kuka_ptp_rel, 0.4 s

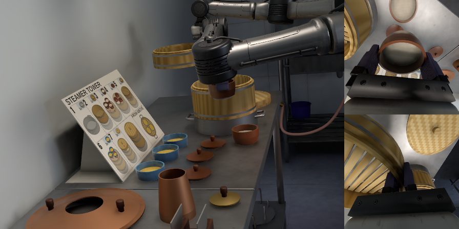R joints 86 38 -72 50 77 -100 -101, 674 -418 254, 0 0 -100, -93 -36 0, 13. L joints 82 24 -81 105 85 -98 101, 478 47 215, 0 1 -100, -36 93 1, 86. Torso joints 294. Base. Camera 26 1503 557, 39 -88 -27, -92 -36 -13

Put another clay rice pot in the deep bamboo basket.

R: GRIP(0.0)
L: PTP_REL {A1 3.98, A2 -12.37, A3 0.23, A4 -16.69, A5 1.23, A6 -0.90, A7 -10.41}
L: GRIP(75.0)
